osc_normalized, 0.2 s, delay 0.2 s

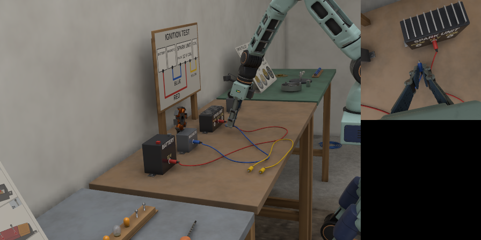R 547 -76 907, 33 -1 -94, -2 -100 0, 11. Base. Camera 7 1595 1414, 40 -87 -27, -91 -40 -7

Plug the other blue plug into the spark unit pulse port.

[0.081, -0.033, -0.005, 0.013, -0.006, 0.014, 0.91, 0.000, 0.000, 0.000]
